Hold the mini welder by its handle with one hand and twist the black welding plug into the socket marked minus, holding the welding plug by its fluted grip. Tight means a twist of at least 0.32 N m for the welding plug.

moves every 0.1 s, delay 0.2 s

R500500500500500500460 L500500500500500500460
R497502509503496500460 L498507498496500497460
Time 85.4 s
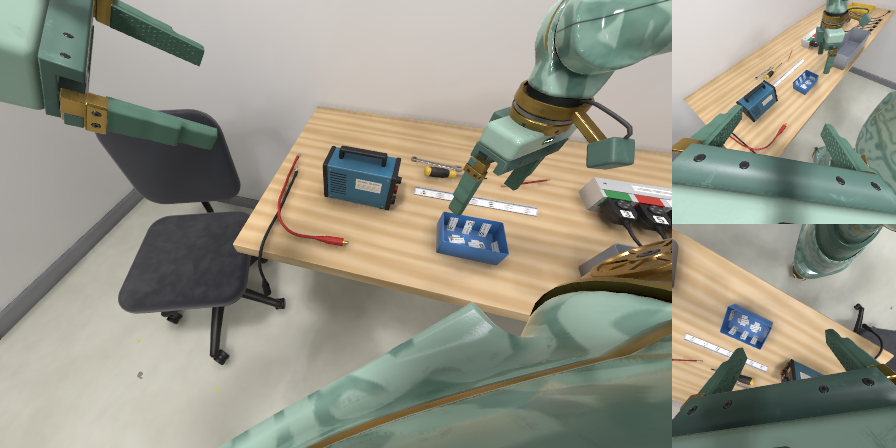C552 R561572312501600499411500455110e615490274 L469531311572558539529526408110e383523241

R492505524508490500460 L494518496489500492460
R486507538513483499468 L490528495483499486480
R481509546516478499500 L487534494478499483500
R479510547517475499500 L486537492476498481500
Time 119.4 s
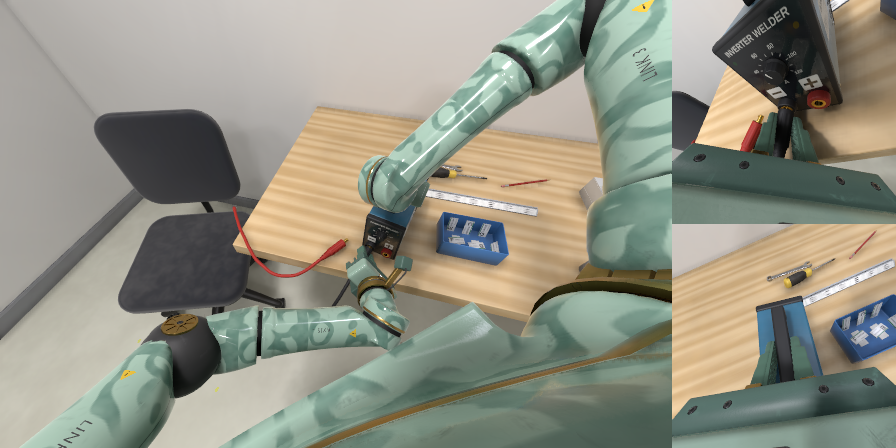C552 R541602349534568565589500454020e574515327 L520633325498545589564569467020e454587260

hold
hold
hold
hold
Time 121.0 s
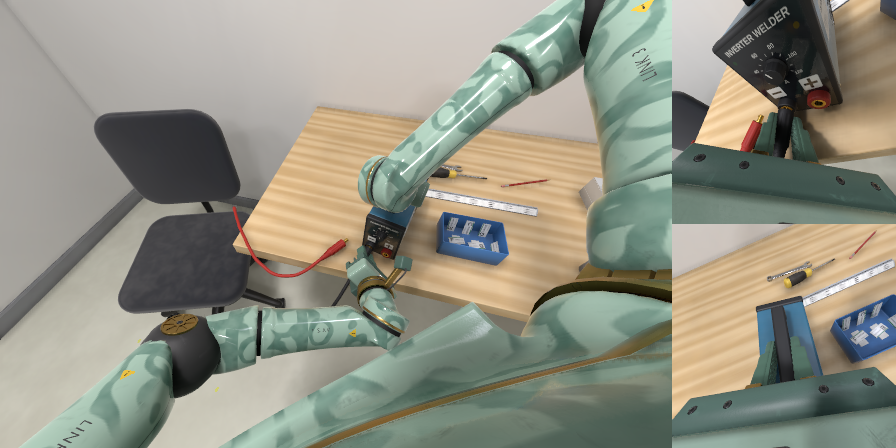C552 R541602350534568565589499454020e574515327 L520633325498545589564569466020e454587261

R499496497
L500499499
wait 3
L500499499500500500516
hold
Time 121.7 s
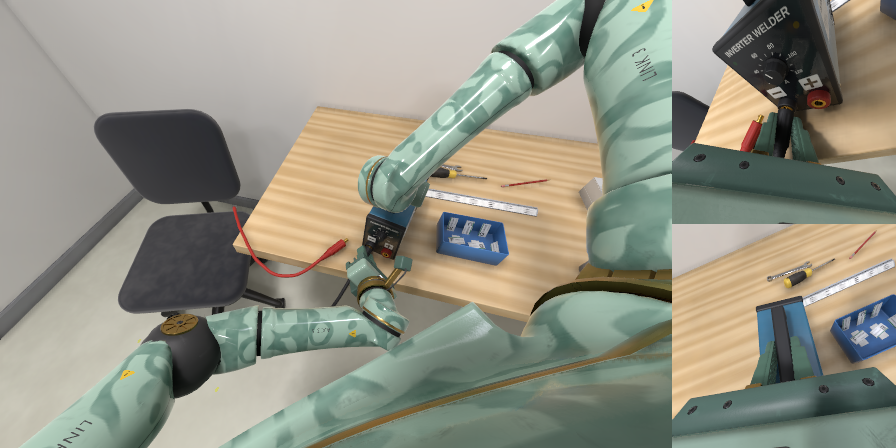C552 R541602350534568565589499454020e574515327 L520633325498545589564569467020e454587260

hold
hold
L500499498499500498500
L500499498497501493500
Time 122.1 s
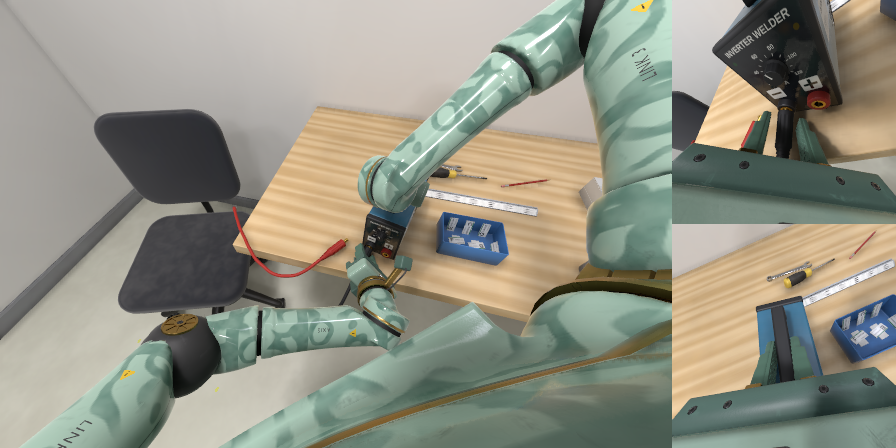C552 R541602349534568565589499454020e573515327 L520633325498545589564569467036e454587261

L500499499494501488500
L500500499492500485500
L501500498492500485500
L501499498492500485500
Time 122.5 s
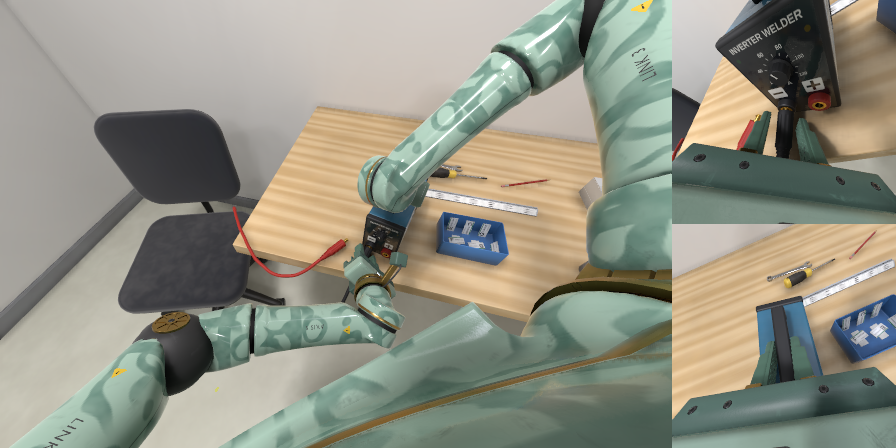C552 R541602349534568565589499454020e573515327 L520633325503549587570561463036e451586261

L501499498492500485500
L501499498492500485500
L500500498493500485500
L501499498493501484500
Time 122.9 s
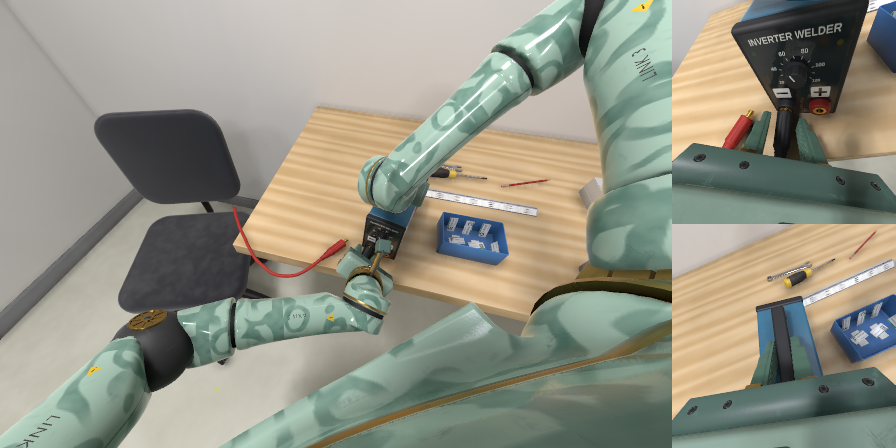C552 R541602349534568565589499454020e573515327 L521633324515558580582538457036e444586262

L501499498492501485500
L500499498492500485500
L501499498492500485500
L501499498492500485500
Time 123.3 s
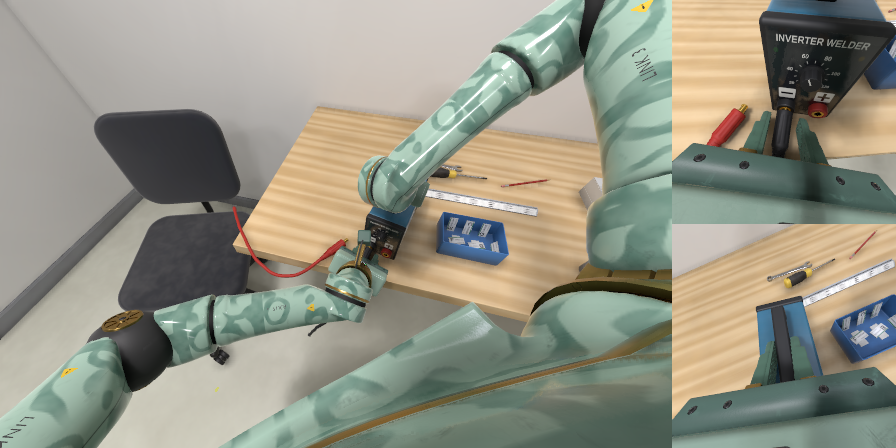C552 R541602349534568565589499454020e574515327 L521634324529562573588514454036e438585261

L501498499493500485500
L500499499493500485500
L500499498493501486500
L500498498496501492500
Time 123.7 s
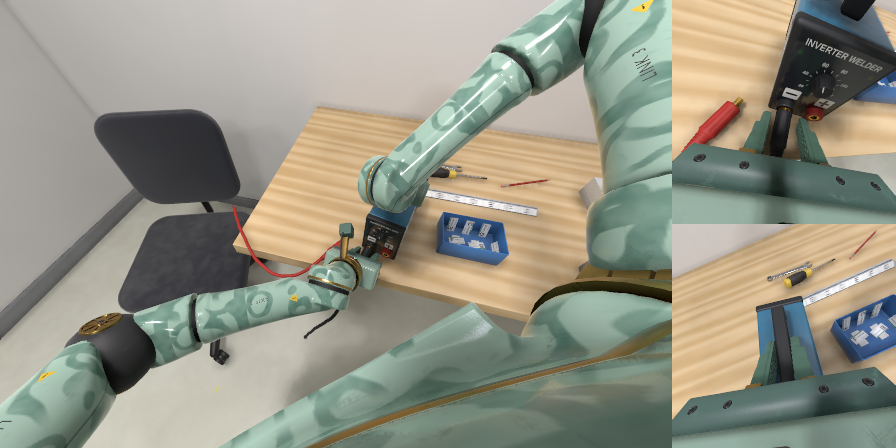C552 R541602349534568565589499454020e573515327 L522633324543562566588488454036e433585260

hold
hold
hold
hold
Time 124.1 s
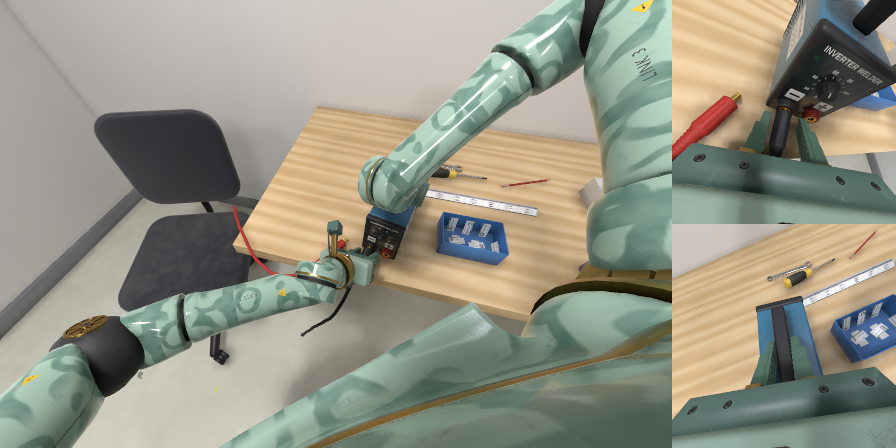C552 R541602349534568565589499454020e574515327 L522633324551560561585474455036e430585260

hold
L500499498
L500499497
hold
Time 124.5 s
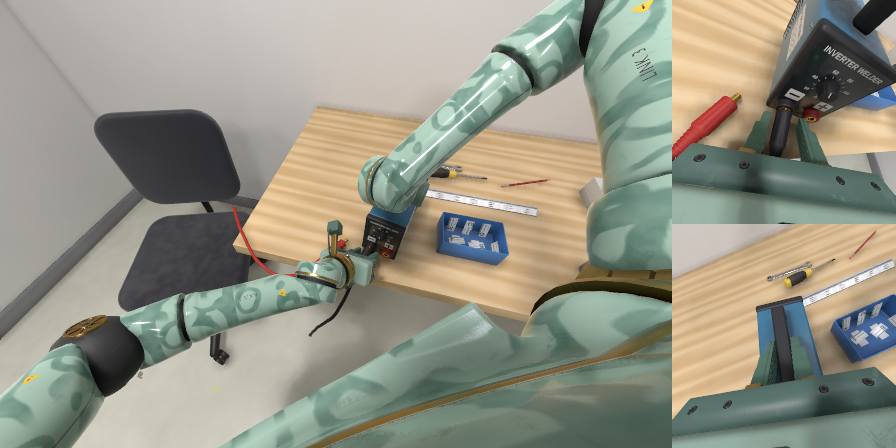C552 R541602349534568565589499454020e573515327 L522633324551560561585474455036e430585260

hold
hold
hold
hold
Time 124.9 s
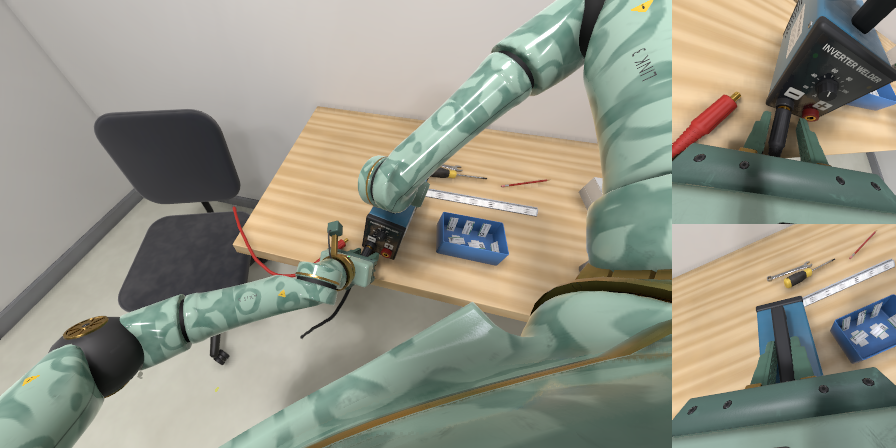C552 R541602349534568565589499454020e573515327 L522633323551560561585474455036e430585259

hold
hold
hold
hold
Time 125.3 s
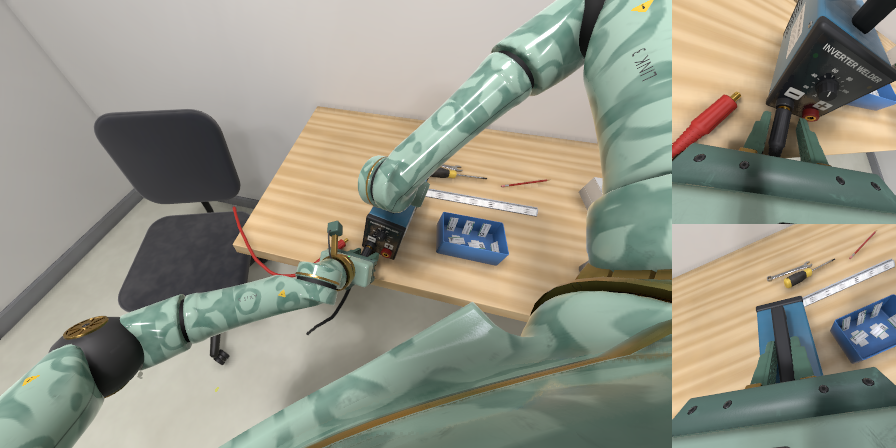C552 R541602349534568565589499454020e573515327 L522633323551560561585474455036e430585259

hold
hold
L499499499500500500464
hold
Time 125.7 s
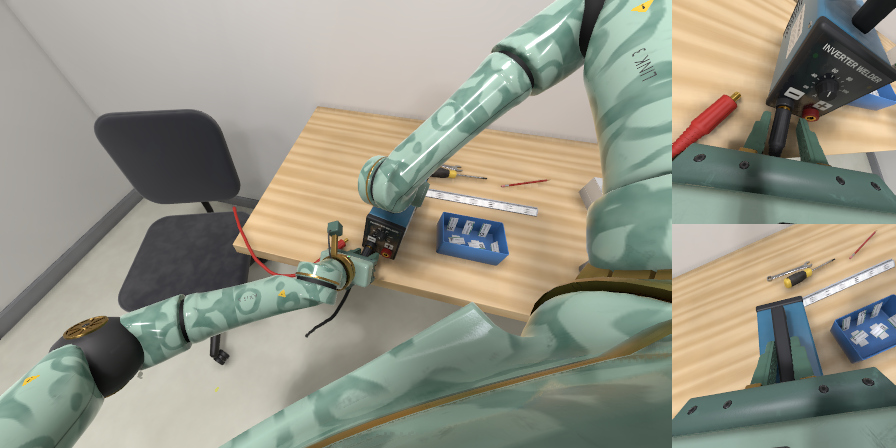C552 R541602349534568565589499454020e573515327 L522633323551560561585474455036e430585259

hold
hold
hold
hold
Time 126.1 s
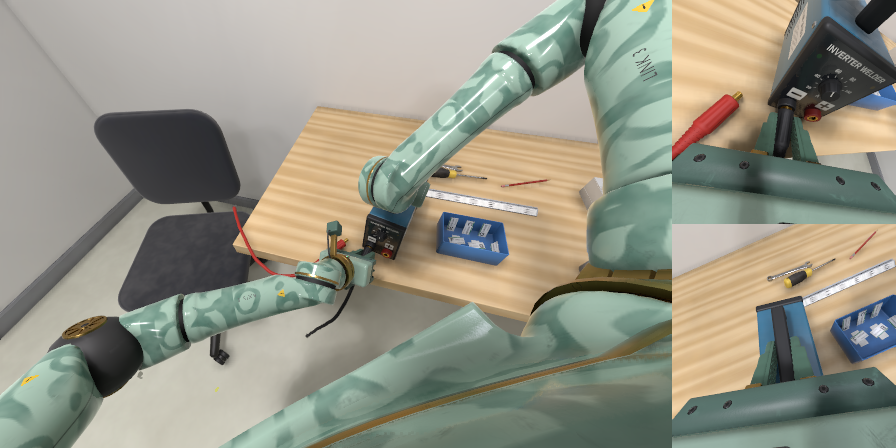C552 R541602349534568565589500454020e574515327 L521634324551561561585474455020e430585259

L501498498502500501500
L501498499505500507500
L500498499507500513500
L500498499509500516500
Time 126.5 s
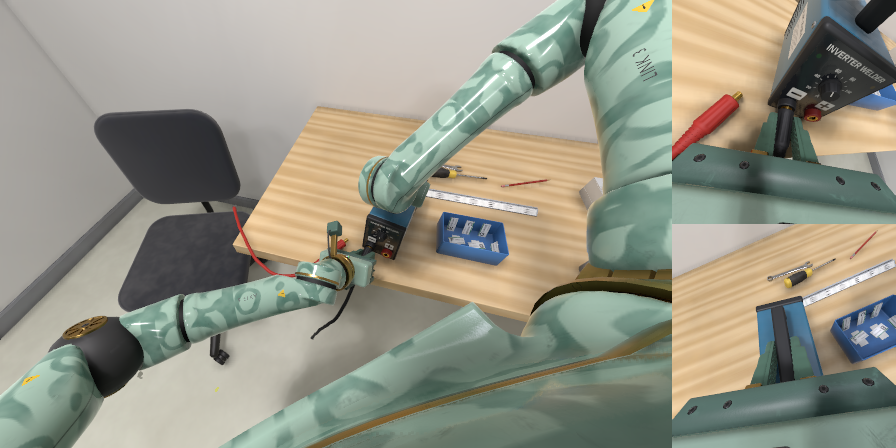C552 R541602349534568565589500454020e574515326 L521634323550560562586475455020e430585259

L500498500510501516500
L500498500510501516500
L500498500510501516500
L500497499510501516500
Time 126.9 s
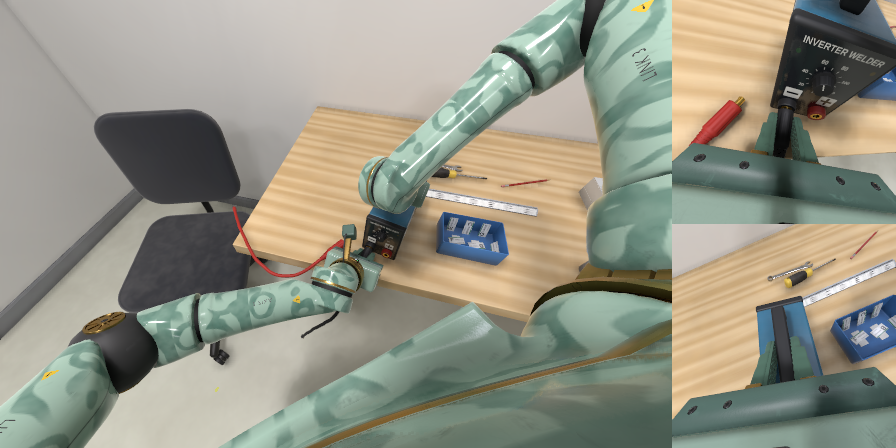C552 R541602349534568565589500455020e574515327 L521634324536563569589499454020e435585261

L500497499509501514500
L500497499506502508500
L500497499503502503500
hold
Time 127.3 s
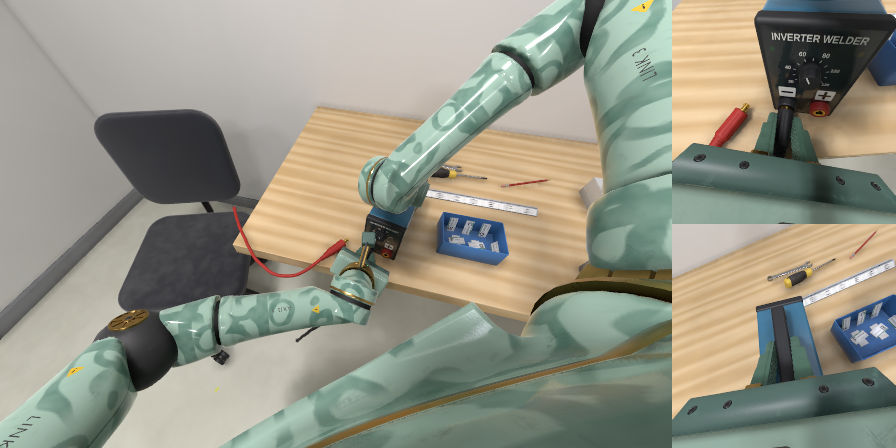C552 R541602349534568565589500454020e574515327 L521634324522561576587524456020e441585261

hold
hold
L501498499505501507500
L500498499509501514500
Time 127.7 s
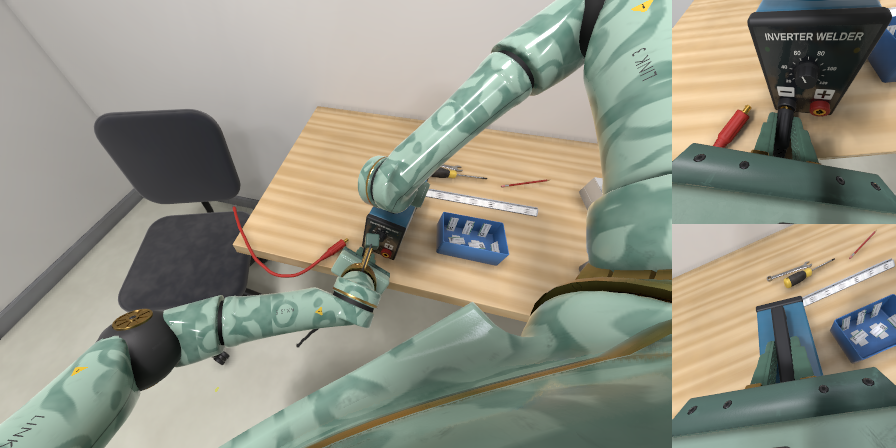C552 R541602349534568565589500454020e573515327 L521634324521561577585527456020e441585262

L500497499510501517500
L500497499509501516500
L500497499507502510500
L500498499504502504500
